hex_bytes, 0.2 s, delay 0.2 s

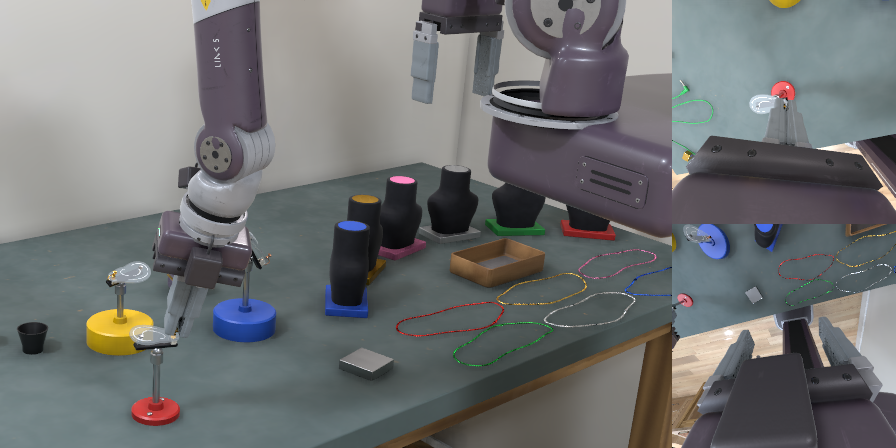R 166 276 1369, 0 100 0, 78 0 62, 94. L -138 507 1131, -25 95 18, 95 21 21, 5. Camera 624, 2 32 95, 100 -7 0

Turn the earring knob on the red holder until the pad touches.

8008008008008008000007FC8038008097F1D3DEFE
